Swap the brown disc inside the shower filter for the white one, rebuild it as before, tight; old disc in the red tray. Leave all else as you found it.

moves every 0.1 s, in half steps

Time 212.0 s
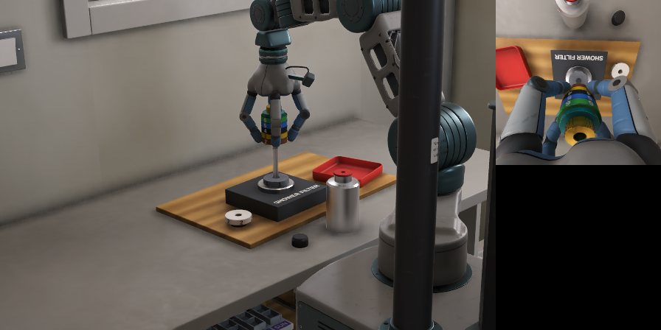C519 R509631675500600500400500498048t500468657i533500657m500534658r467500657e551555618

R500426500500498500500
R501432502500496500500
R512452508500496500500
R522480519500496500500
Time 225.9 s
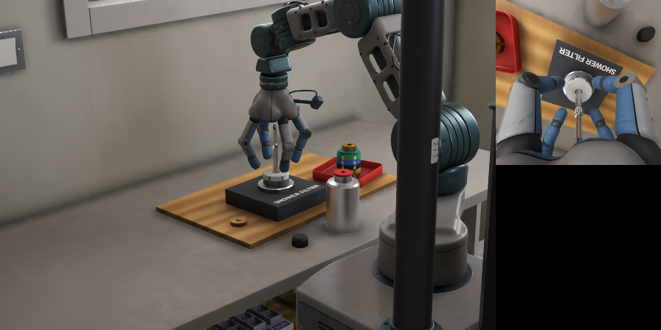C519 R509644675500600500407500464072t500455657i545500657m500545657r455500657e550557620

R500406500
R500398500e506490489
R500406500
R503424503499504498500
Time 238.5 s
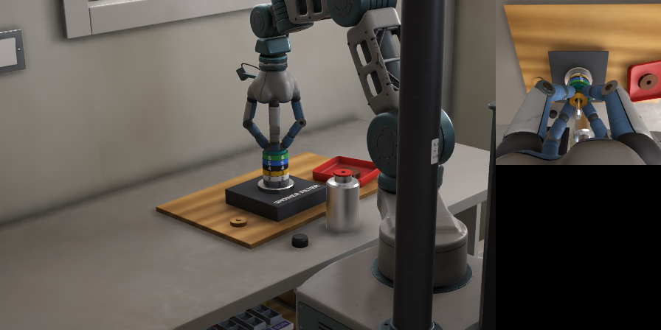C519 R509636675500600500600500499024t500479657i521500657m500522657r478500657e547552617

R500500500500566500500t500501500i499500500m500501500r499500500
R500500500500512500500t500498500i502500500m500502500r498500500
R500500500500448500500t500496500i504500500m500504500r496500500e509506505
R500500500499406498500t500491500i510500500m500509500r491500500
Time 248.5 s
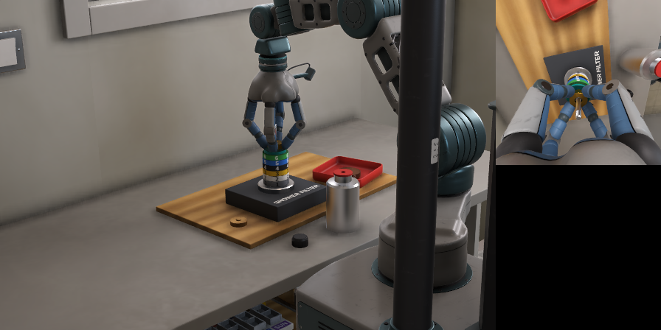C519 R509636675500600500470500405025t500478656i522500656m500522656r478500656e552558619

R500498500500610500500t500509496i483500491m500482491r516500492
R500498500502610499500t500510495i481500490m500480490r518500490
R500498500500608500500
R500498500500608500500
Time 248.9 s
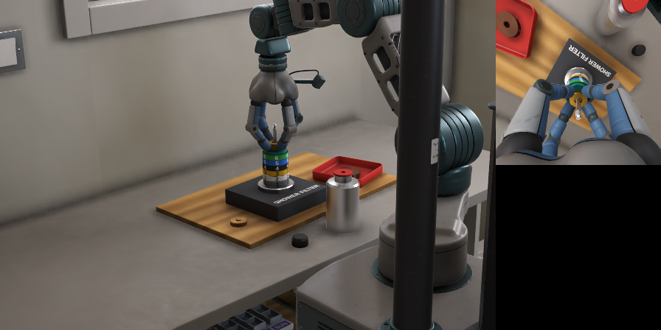C519 R509636675500600500411500454025t500478656i522500656m500522656r478500656e552557619

R500498500500610500500
R500498500500610500500
R500498500500610500500e500500500
R500498500500610500500
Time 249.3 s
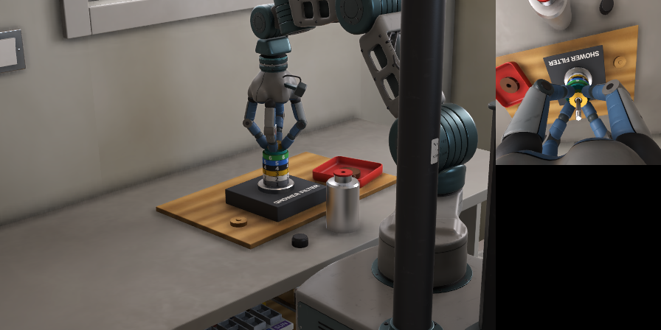C519 R509636675500600500405500531025t500478656i522500656m500522656r478500656e551556619

R500498500500610500500
R500498500499610498500
R500498500499610498500
R500498500500610500500
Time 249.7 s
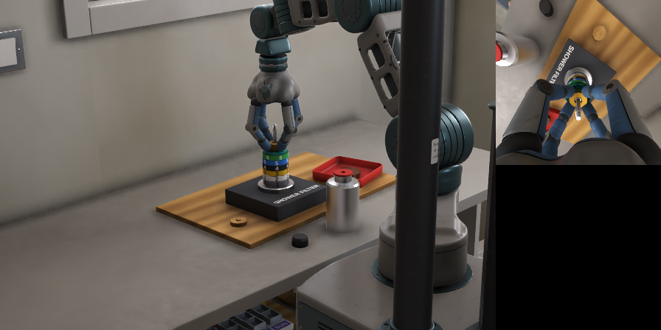C519 R509636675500600500455500589025t500478656i521500656m500522656r478500656e550555618

R500498500500610500500
R500498500499608498500e496500500
R500498500499608498500
R500500500500610500500
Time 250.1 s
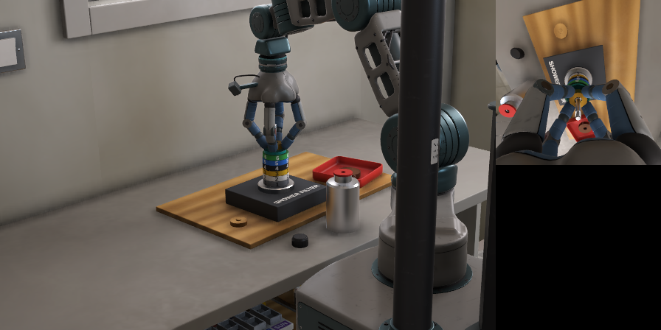C519 R509636675500600500531500595025t500478656i521500656m500522656r478500656e549554618

R500500500500610500500
R500500500500610500500t500508497i485500493m500483492r515500493
R500500500500610500500t500505498i488500494m500487494r512500494
R500500500498610501500
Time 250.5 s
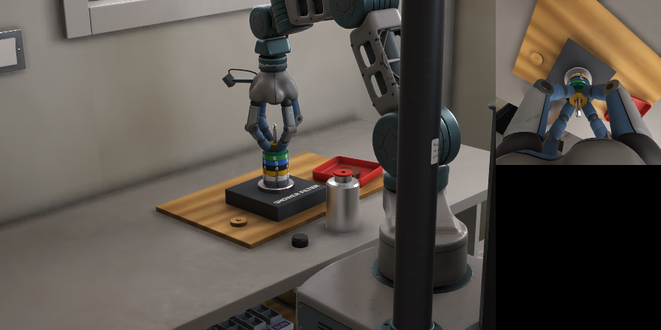C519 R509636675500600501584500554025t500478656i521500656m500522656r478500656e548553617

R500500500498610501500e498498501
R500500500500610500500
R500500500500594500500t500503499i494500497m500493497r506500497
R500500500500566500500t500500501i500500501m500499500r501500500
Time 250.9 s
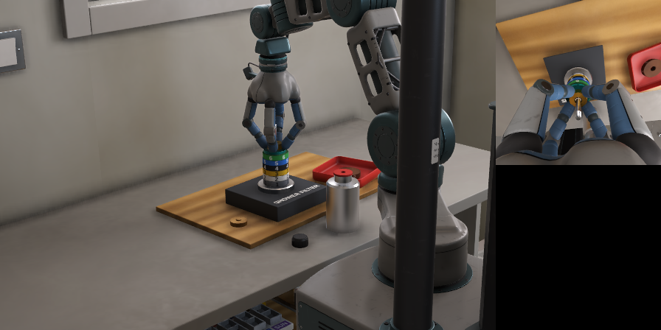C519 R509636675500600500596500472026t500478656i522500656m500522657r478500656e547552617

R500500500500510500500t500498500i502500500m500502500r498500500
R500500500500446500500t500496500i504500500m500504500r496500500
R500500500500402500500t500492500i508500500m500508500r493500500
R500500500500386500500i508500501m500508500r493500501
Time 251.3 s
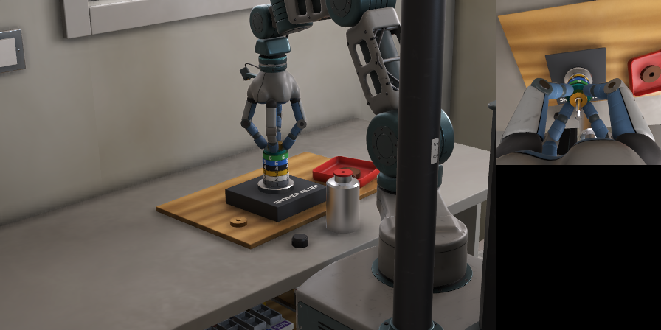C519 R509636675500600500600500497035t500473656i526500656m500527657r473500656e547552617

R500500500500384500500t500495501e511508506
R500500500500384500500r497500501
R502500499500386500500
R500500500500386500500i501500500
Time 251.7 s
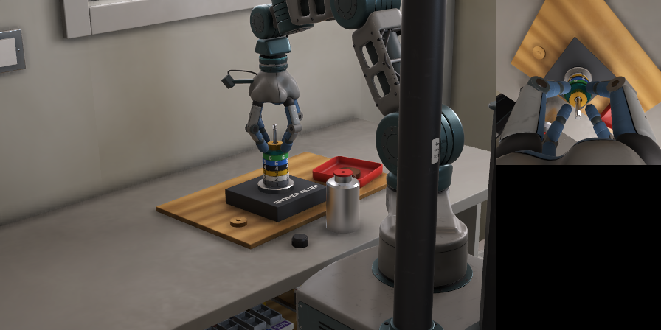C519 R509636675500600500569500572045t500468657i532500657m500532657r468500657e549554618

R498500501500384500500
R500498500500384500500
R500498500500386500500
R500500500500386500500e509510505
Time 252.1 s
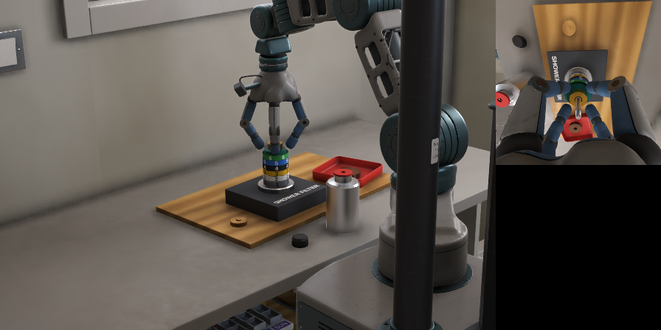C519 R509636675500600500493500600046t500468657i532500657m500532657r468500658e550554618

R500500500500386500500
R502500499500386500500
R499500498500384500500
R498500501499384498500
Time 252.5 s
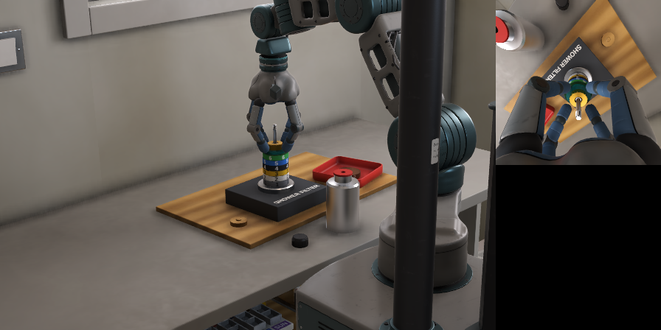C519 R509636675500600500429500570046t500468657i532500657m500532657r468500658e551556618

R501500502500386500500
R500500500500386500500
R499498498500384500500
R500498500500384500500e505508502
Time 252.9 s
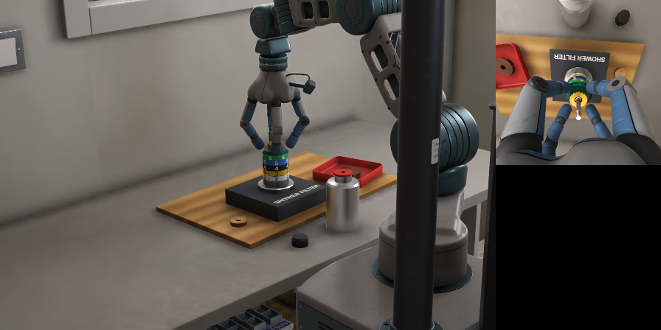C519 R509636675500600500401500484046t500468657i532500657m500532657r468500658e551556619

R500500500500386500500
R500500500500386500500
R497500499500386500500
R500500500500384500500
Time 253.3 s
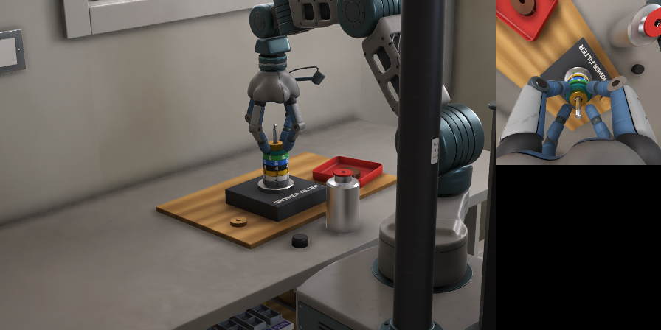C519 R509636675500600499445500417046t500468657i532500657m500532657r468500658e552558619

R503500501501384502500
R500500500501386502500e509510500
R499500498500404500500t500512500i489500500m500489500r512500500
R500500500500434500500i488500500
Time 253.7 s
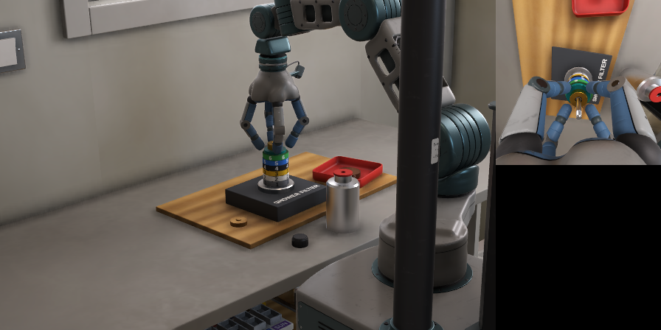C519 R509636675500600500513500401045t500469657i532500657m500532657r468500658e553559620

R500500500500464500500t500511500i488500500m500489500r511500500
Rt500500499i495500500m500495500
Rt500504498i495500498m500495498r506500497
R500502500500500500500t500510495i487500493m500487493r515500492
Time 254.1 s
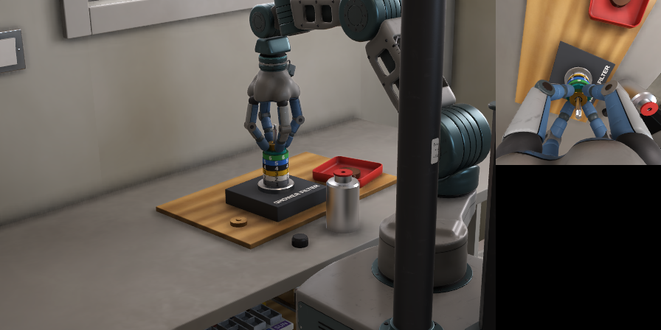C519 R509636675500600500536500407027t500477658i523500658m500523658r477500659e553559620

Rt500516493i479500488m500480489r523500487
Rt500516492i477500487m500479488r524500486
R500500500500508500500r523500487
R500500500500544500500
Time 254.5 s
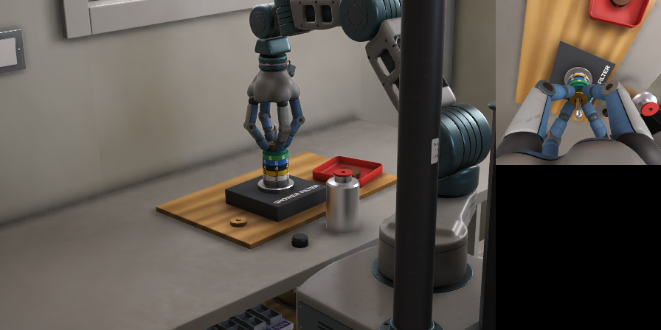C519 R509636675500600500534500406024t500479657i523500658m500522657r478500658e553559619

R500500500500584500500
R500500500500604500500
R500500500500608500500
R500500500500610500500
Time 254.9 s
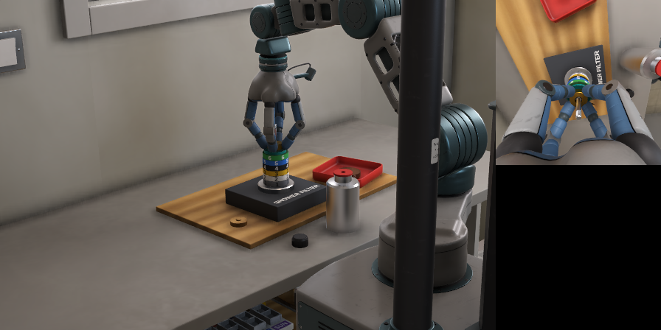C519 R509636675500600500478500403024t500479657i523500658m500522657r478500658e552558619

R500500500500610500500e498500501
R500500500500610500500
R500500500500610500500
R500500500500610500500
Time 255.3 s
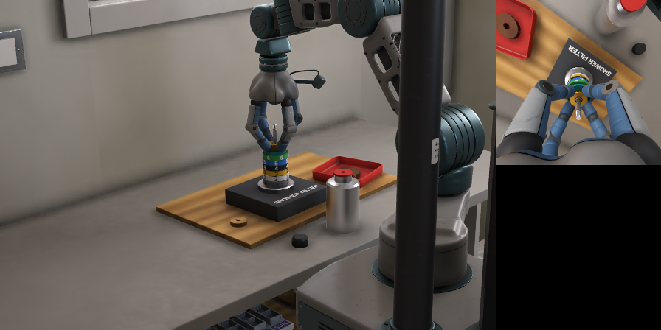C519 R509636675500600500410500456024t500479657i523500658m500522657r478500658e552557619

R500500500500610500500
R500500500500610500500
R500500500498610501500
R500500500500610500500e498500501
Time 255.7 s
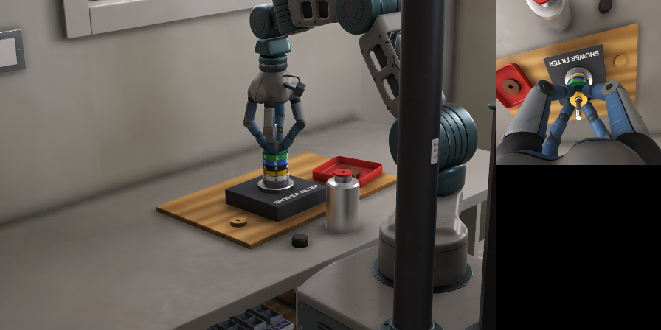C519 R509636675500600500403500523024t500479657i523500658m500522657r478500658e551556618

R498500501500610500500
R498500501500610500500
R498500501500610500500
R500500500500610500500
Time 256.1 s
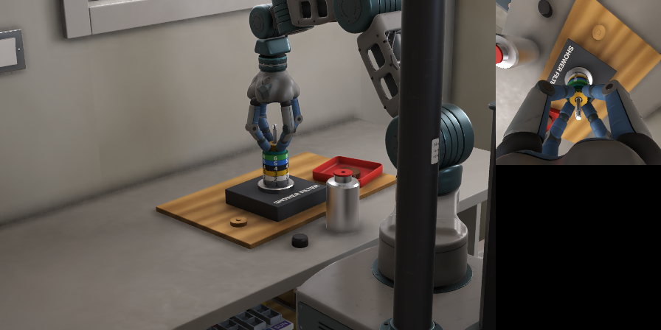C519 R509636675501600500457500590024t500479657i523500658m500522657r478500658e550555618

R500500500501608502500
R500500500500610500500
R498500501500610500500e498500501
R499500503500610500500
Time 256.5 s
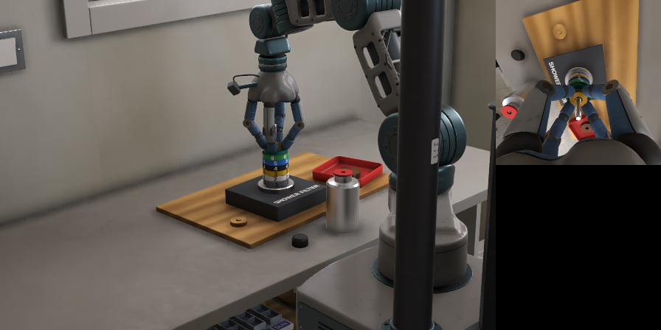C519 R509636675501600500534500594024t500479657i523500658m500522657r478500658e549554618

R501500502501610502500
R501500502500610500500
R500500500500610500500
R500500500500610500500
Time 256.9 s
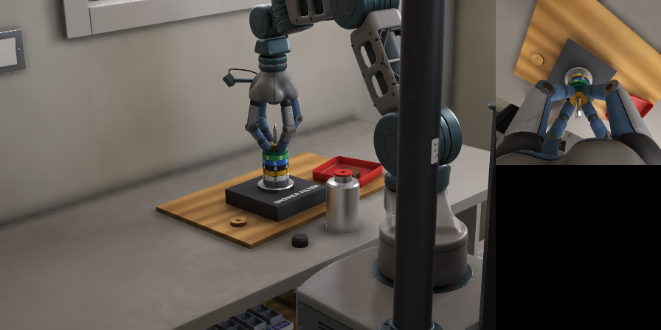C519 R509636675500600500585500552025t500479657i523500658m500522656r478500658e548553618

R500500500500604500500
R500500500500568500500
hold
hold
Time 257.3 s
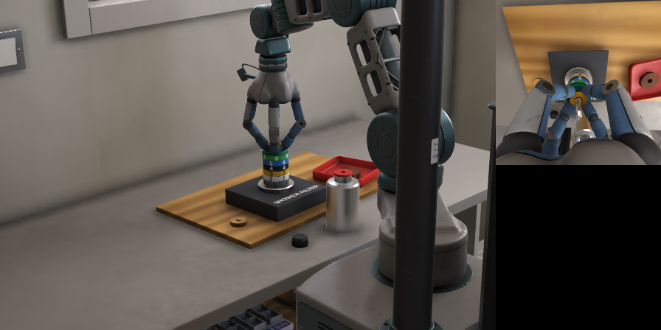C519 R509636675500600500600500496025t500479657i523500658m500522657r477500658e547552617

hold
R500498500t500507497i488500495m500490496r513500494
Rt500499500i499500500m500499500r499500500
Rt500498500i502500500m500502500r498500500
R500496500t500496500i505500500m500504500r496500500
Rt500491500i510500500m500510500r490500500
